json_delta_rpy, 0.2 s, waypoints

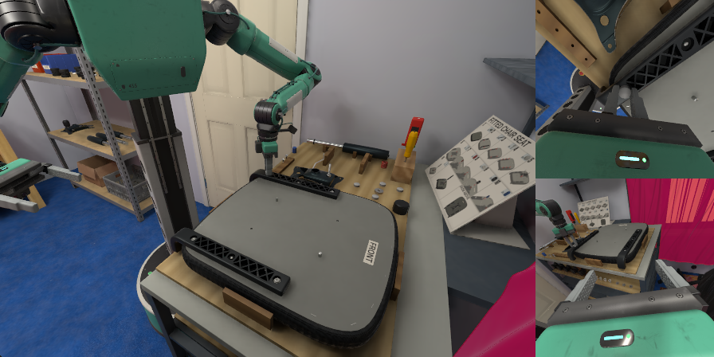R 292 -317 228, 63 73 -26, 76 -65 -1, 110. L 325 261 104, 0 0 -100, 89 -45 0, 21. Base. Camera 947 -195 523, -70 51 -51, 59 80 -1

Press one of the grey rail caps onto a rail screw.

{"right": {"position": {"x": -1.0, "y": -0.4, "z": 0.5}, "rotation": {"roll": 0.1, "pitch": -0.1, "yaw": 0.5}}, "left": {"position": {"x": 0.0, "y": 0.1, "z": 1.3}, "rotation": {"roll": 0.2, "pitch": 0.0, "yaw": 0.9}, "grip": 0.00}, "base": {"forward": 0.2, "left": -0.2, "turn_left": 0.0}}
